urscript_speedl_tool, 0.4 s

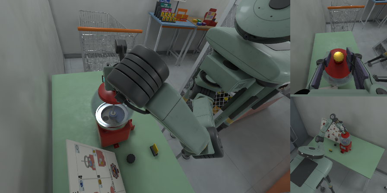R -38 281 329, -22 65 72, 95 -1 30, 44. Base. Camera 1462, 15 72 68, 98 -21 0

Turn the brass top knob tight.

speedl(in_tool([-0.002, 0.002, 0.003, 0.35, -0.02, -0.76]), a=5)
rq_move(160)
set_base([0.000, 0.000, 0.000])
